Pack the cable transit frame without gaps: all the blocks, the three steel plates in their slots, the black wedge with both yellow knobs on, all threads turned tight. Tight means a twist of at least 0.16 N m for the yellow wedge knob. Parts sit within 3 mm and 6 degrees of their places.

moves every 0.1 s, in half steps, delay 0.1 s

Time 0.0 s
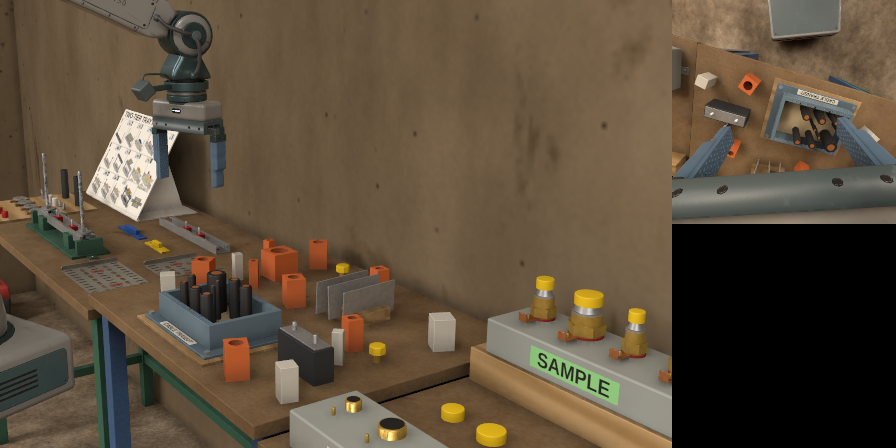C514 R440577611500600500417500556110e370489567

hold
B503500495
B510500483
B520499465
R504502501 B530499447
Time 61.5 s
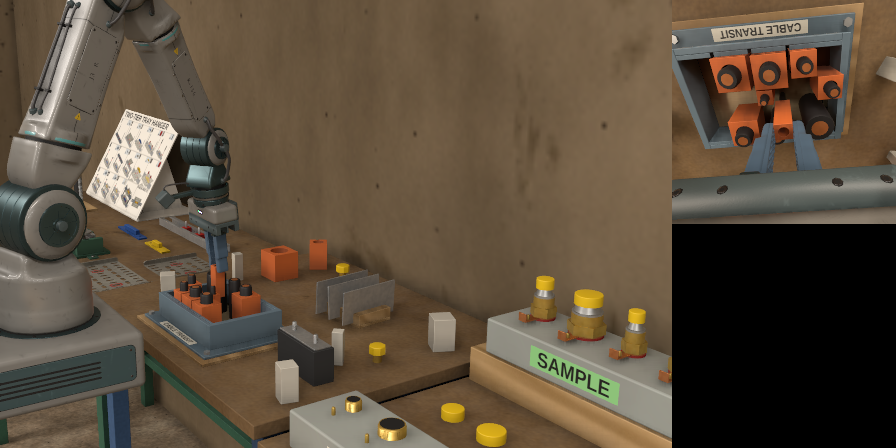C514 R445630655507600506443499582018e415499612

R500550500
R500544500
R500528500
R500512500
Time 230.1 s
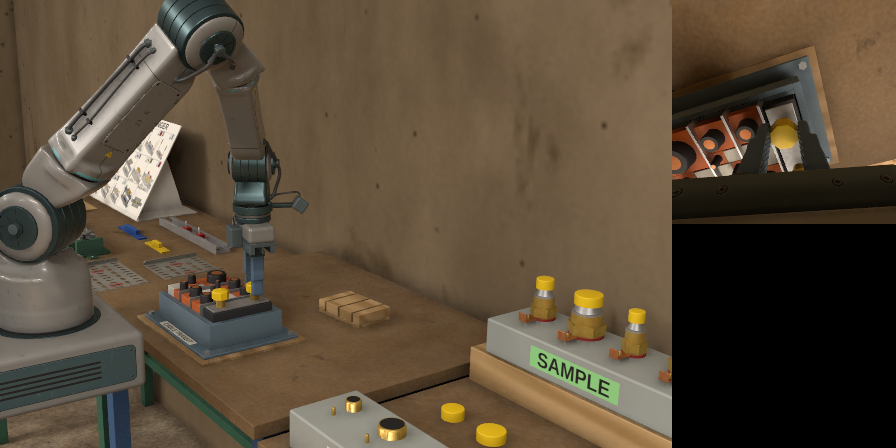C514 R463633638500600500530500404028e452513576

R500500500500610500500
R500500500500616500500
R500500500500616498500
R500500500500616498500
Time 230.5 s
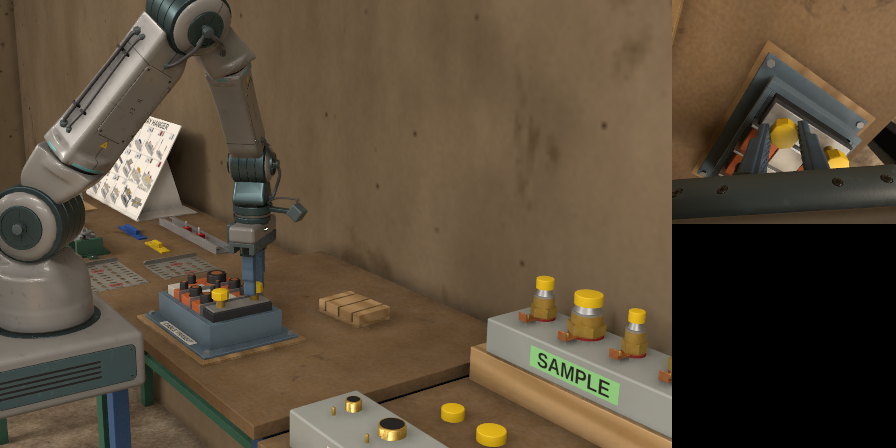C514 R463633638500600500453500412028e446508583

R500500500500616500500
R500500500500616500500
R500500500500616498500
R500500500500616498500
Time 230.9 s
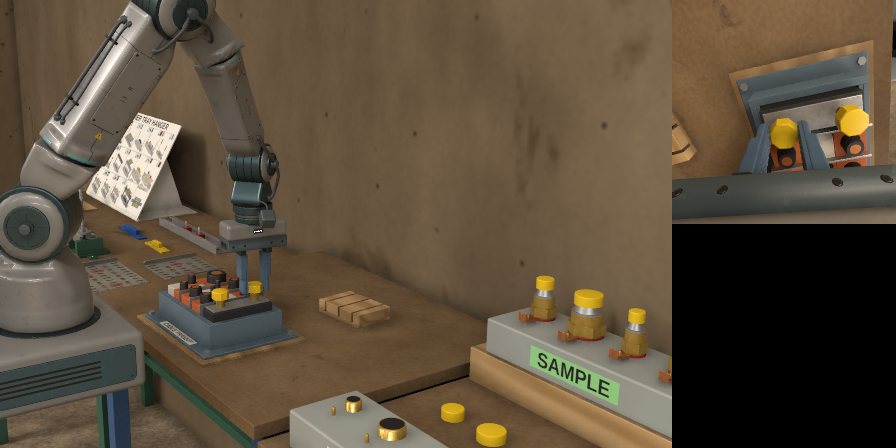C514 R463633638500600499404500473028e439504591

R500500500500616498500e476490528
R500500500500614498500
R500500500500614498500
R500500500500616498500
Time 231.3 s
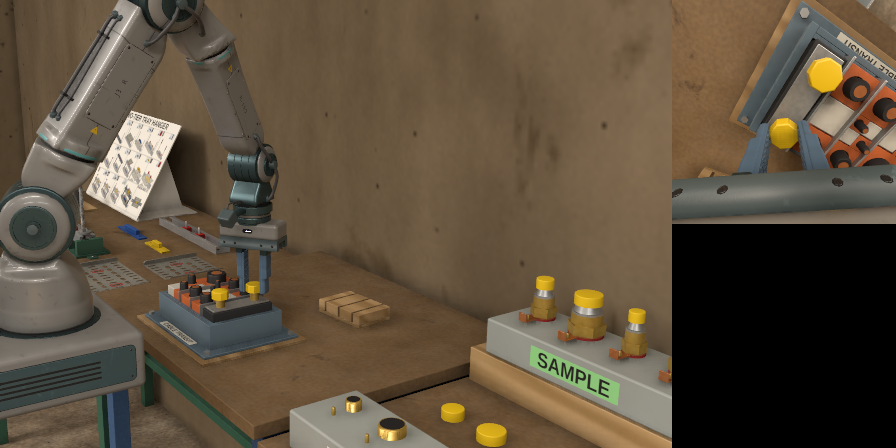C514 R463633638500600499414501551028e435502596

R500500500500616498500
R500500500500616498500
R500500500500616498500
R500500500500616498500
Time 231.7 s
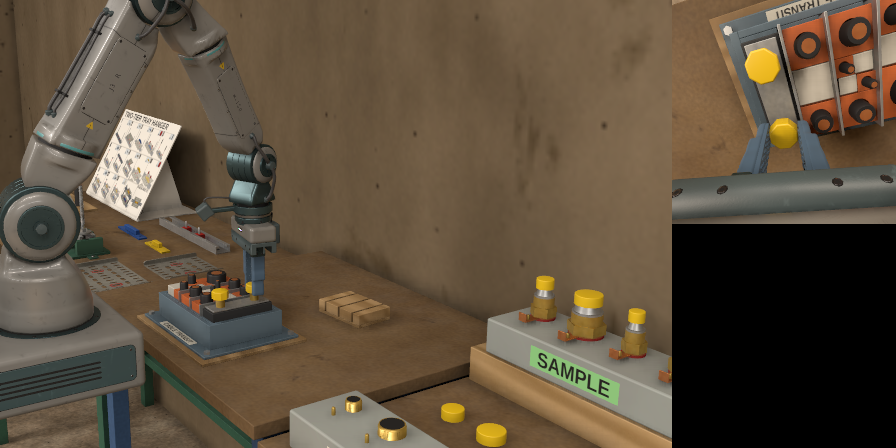C514 R463633638500600499468501595028e431502601

R500500500500614498500
R500500500500614500500
R500500500500616500500
R500500500500616498500e484500522
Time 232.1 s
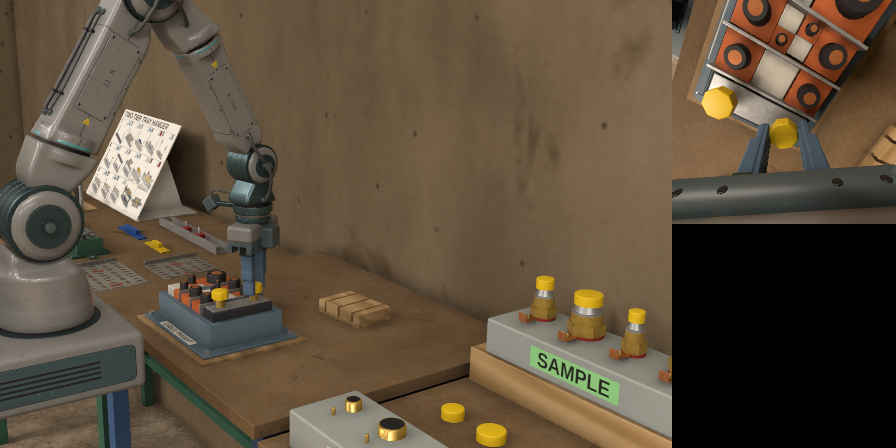C514 R463633638500600499546501589028e427501606

R500500500500616498500
R500500500500616500500
R500500500500616500500
R500500502500608500500
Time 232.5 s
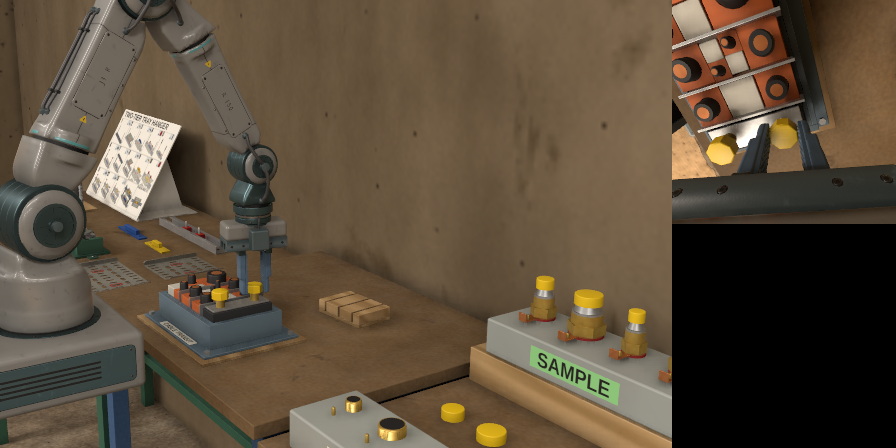C514 R463633638499600499598501519028e423501612

R500500502500572498500
R500500500500534500500
hold
hold
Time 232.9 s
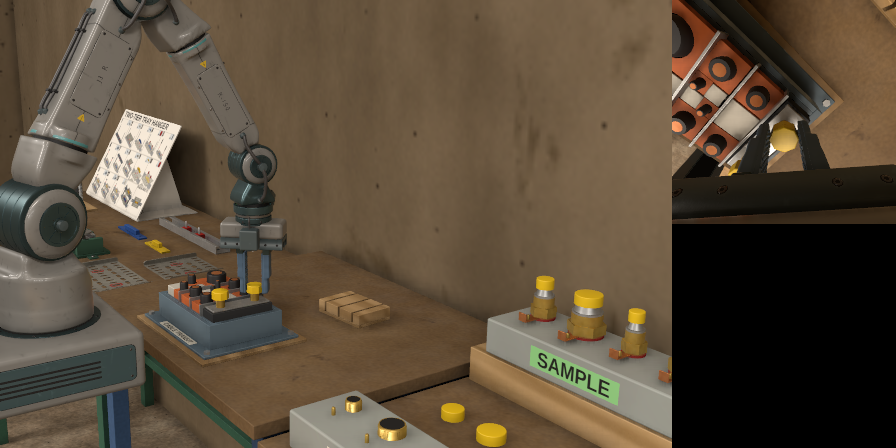C514 R463633638500600499599500487028e421501614

R498500498500500500512
hold
hold
hold
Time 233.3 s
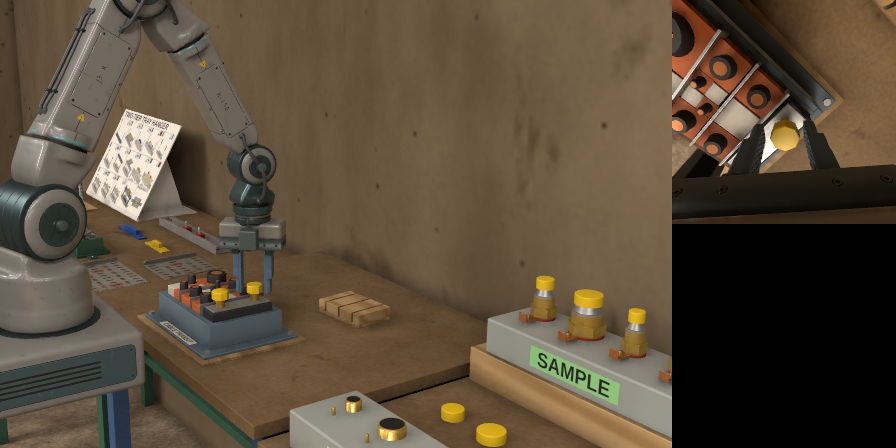C514 R463633638500600499599500487040e421501614

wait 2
R500476498
R498448498500500500540
R492420494500492500540
R486408490500482500540
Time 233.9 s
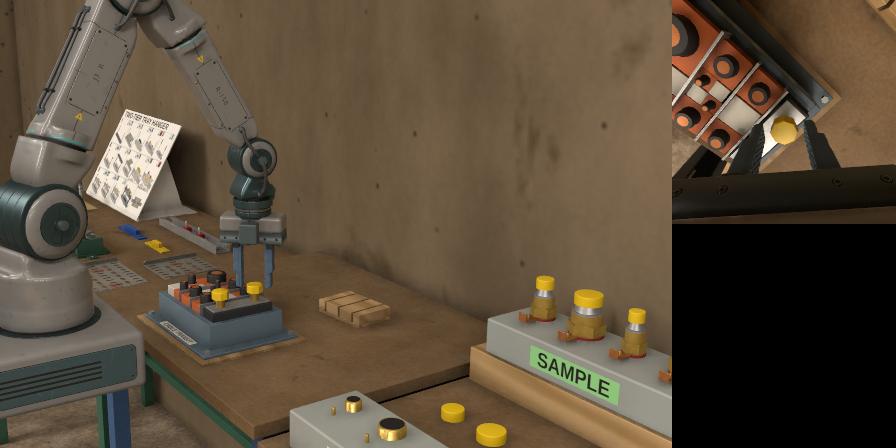C514 R463626638500600499599500487070e415497609

R480402486500472500530
R476406484500466500500
R476418486498468500500
R482434488498474502500
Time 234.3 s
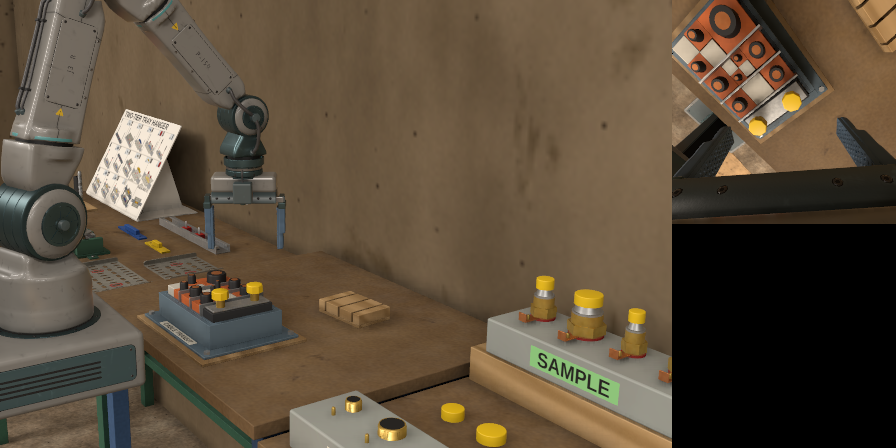C514 R459607635500600500600500507110e403491595

R490460492498484502500
hold
R500500500500500500500
hold
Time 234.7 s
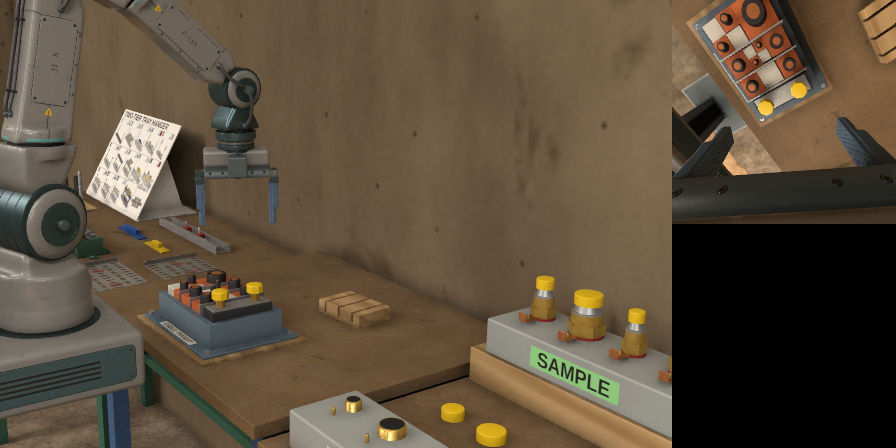C514 R457600634500600499599500517110e400490591

hold
hold
hold
hold
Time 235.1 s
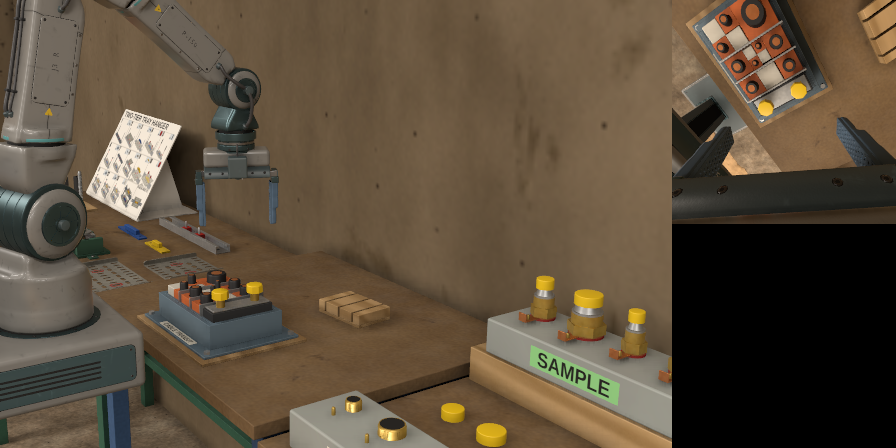C514 R457600634500600499599500516110e400490591

hold
hold
hold
hold
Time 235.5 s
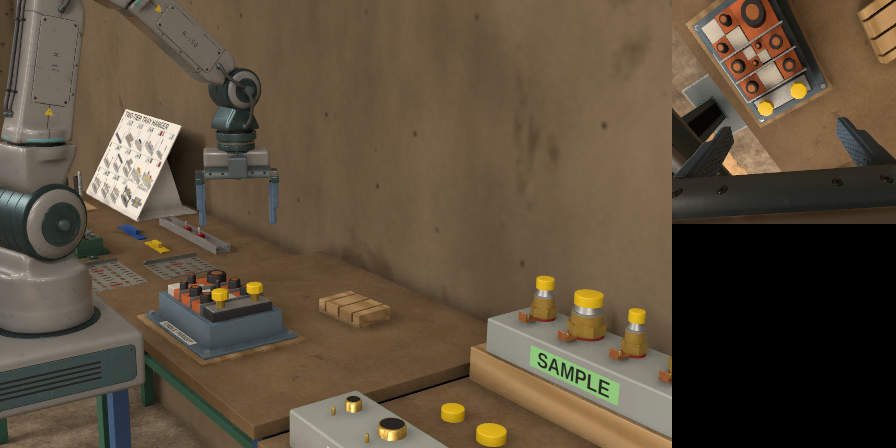C514 R457600634500600499599500516110e400490591

done
